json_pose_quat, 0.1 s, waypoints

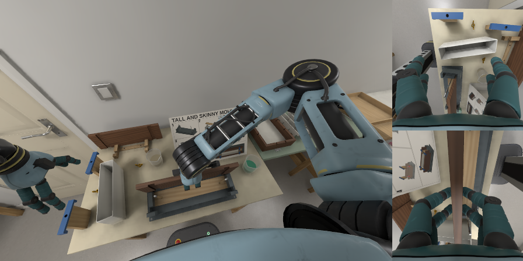R 311 -36 1086, 20 1 -98, -98 1 -20, 9, tips 19 -13 131, 19 12 131, -19 13 130, -19 -13 131. L 344 339 1176, 0 0 -100, 100 0 0, 112, tips 19 66 131, 19 -66 131, -19 -66 131, -19 66 131. Base. Head -13 50. Camera 128 -16 1573, 62 -15 -77, -23 -97 0
{"right": {"position": [0.311, -0.036, 1.086], "rotation": [0.075, -0.701, 0.706, -0.065], "gripper": 0.009, "thumb": [0.019, -0.013, 0.131], "index": [0.019, 0.012, 0.131], "middle": [-0.019, 0.013, 0.130], "ring": [-0.019, -0.013, 0.131]}, "left": {"position": [0.344, 0.339, 1.176], "rotation": [0.000, -0.707, -0.707, -0.001], "gripper": 0.112, "thumb": [0.019, 0.066, 0.131], "index": [0.019, -0.066, 0.131], "middle": [-0.019, -0.066, 0.131], "ring": [-0.019, 0.066, 0.131]}, "base": [0.000, 0.000, 0.000], "head": [-0.233, 0.876]}

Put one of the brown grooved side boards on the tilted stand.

{"right": {"position": [0.312, -0.036, 1.081], "rotation": [0.072, -0.702, 0.706, -0.064], "gripper": 0.000, "thumb": [0.019, 0.007, 0.121], "index": [0.019, -0.021, 0.109], "middle": [-0.019, -0.019, 0.111], "ring": [-0.019, 0.019, 0.111]}, "left": {"rotation": [0.000, -0.709, -0.706, -0.002]}, "head": [-0.217, 0.859]}
